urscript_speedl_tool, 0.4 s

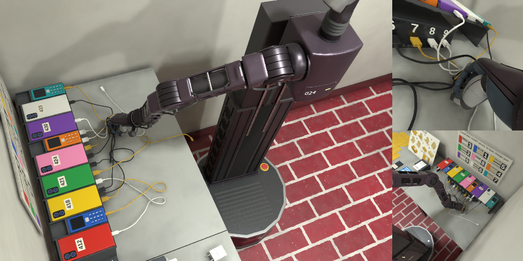R -133 1443 862, -20 96 -17, -85 -8 52, 0, tips 15 36 92, 16 46 93, 6 37 59, -8 34 53, -18 33 48. Base. Camera 1450, 11 84 53, 99 -12 0

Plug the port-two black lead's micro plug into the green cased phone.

speedl(in_tool([0.005, -0.001, -0.019, 0.00, 0.00, 0.00]), a=5)
rq_move(255)
set_thumb([0.000, 0.000, 0.000])
set_index([0.000, 0.000, 0.000])
set_middle([0.000, 0.000, -0.011])
set_ring([0.000, 0.000, -0.003])
set_little([0.000, 0.000, -0.007])
set_base([0.000, 0.000, 0.000])
